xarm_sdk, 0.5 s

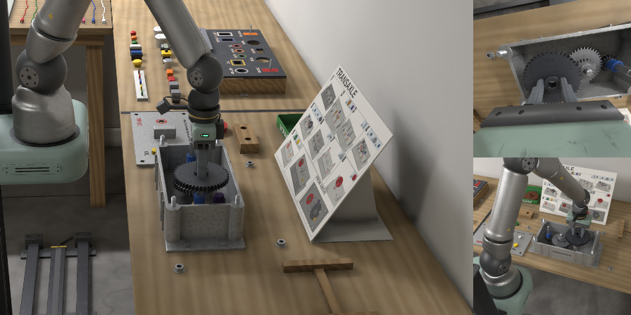R 391 -237 135, 0 0 -100, 6 100 0, 34. Camera 173 -1766 957, 17 87 -46, 99 -16 6
arm.set_servo_cartesian([390.6, -237.1, 134.6, -179.8, 0.1, 176.8])
arm.set_gripper_position(260)

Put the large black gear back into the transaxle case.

arm.set_servo_cartesian([390.5, -237.6, 126.9, -179.8, 0.1, 176.8])
arm.set_gripper_position(182)
